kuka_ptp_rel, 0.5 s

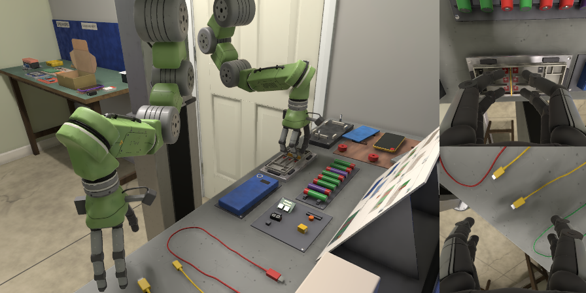R joints 71 -15 64 66 69 -155 51, 220 -570 83, 3 2 -100, 58 -82 0, 126, tips 18 -74 147, 18 74 147, -18 74 147, -18 -74 147. L joints -23 -48 86 67 48 -131 147, 368 70 52, 1 -2 -100, -24 -97 1, 27, tips 18 22 147, 18 -21 146, -18 -22 146, -18 22 146. Torso joints 737. Base. Camera 638 -876 537, -46 77 -44, 87 50 -3

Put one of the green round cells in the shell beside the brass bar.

L: PTP_REL {A1 0.29, A2 8.59, A3 -5.02, A4 -1.41, A5 2.39, A6 2.89, A7 -20.22}
L: GRIP(73.7)
L: SET_thumb({thumb_x 0.0, thumb_y 15.6, thumb_z -0.1})
L: SET_index({index_x 0.0, index_y -14.8, index_z -0.1})
L: SET_middle({middle_x 0.0, middle_y -14.3, middle_z -0.1})
L: SET_ring({ring_x 0.0, ring_y 14.7, ring_z -0.1})
